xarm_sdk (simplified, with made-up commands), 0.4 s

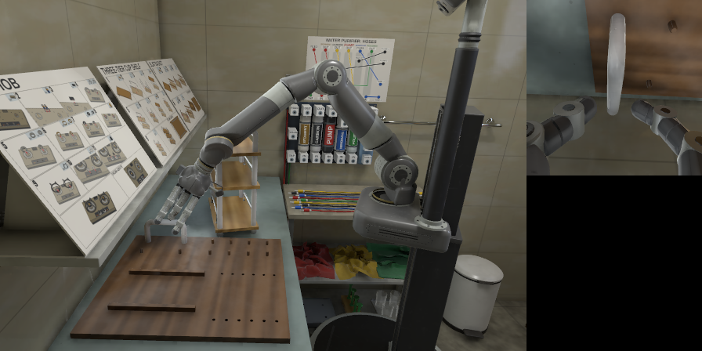R 720 333 134, 50 20 -84, -37 93 0, 36, tips 0 -30 176, 30 124 157, 0 28 178, -30 124 157. Camera 68 1226 647, 34 -88 -33, -93 -37 3
arm.set_servo_cartesian([720.4, 333.1, 134.5, -179.7, 32.7, -158.2])
arm.set_gripper_position(198)
arm.move_thumb(0.0, -30.4, 176.0)
arm.move_index(30.3, 124.3, 157.2)
arm.move_middle(0.0, 28.4, 178.4)
arm.move_ring(-30.3, 124.2, 157.0)

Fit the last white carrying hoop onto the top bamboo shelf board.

arm.set_servo_cartesian([736.7, 340.6, 117.9, -180.2, 32.9, -158.5])
arm.set_gripper_position(199)
arm.move_thumb(0.0, -29.7, 175.9)
arm.move_index(30.3, 124.9, 156.6)
arm.move_middle(0.0, 28.5, 178.3)
arm.move_ring(-30.3, 123.9, 157.5)
